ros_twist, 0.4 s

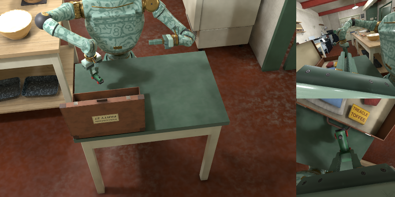R 488 -152 153, 0 -1 -100, 58 -82 1, 29. L 456 197 319, 0 -100 0, -91 0 -42, 8. Base. Camera 1883 31 1542, -64 6 -77, 12 99 -2

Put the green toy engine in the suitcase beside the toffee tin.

right_twist: {linear: {x: 0.057, y: -0.070, z: 0.004}, angular: {x: 0.01, y: 0.01, z: -0.47}}
right_gripper: {position: 0.024}
left_twist: {linear: {x: 0.000, y: 0.000, z: 0.000}, angular: {x: 0.00, y: 0.00, z: 0.00}}
left_gripper: {position: 0.009}
cmd_vel: {linear: {x: 0.000, y: 0.000}, angular: {z: 0.000}}
